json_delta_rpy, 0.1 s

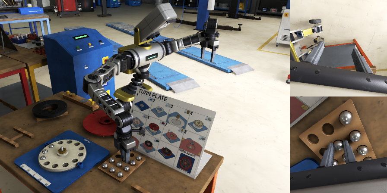R 436 -549 25, 0 0 -100, 98 -21 0, 24. L 390 201 317, 0 0 -100, 97 -25 0, 70. Base. Camera 1100 -1151 793, -60 66 -45, 74 68 1

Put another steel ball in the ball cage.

{"right": {"position": {"x": -0.1, "y": -0.2, "z": 0.6}, "rotation": {"roll": 0.2, "pitch": -0.1, "yaw": 0.0}, "grip": 0.15}}
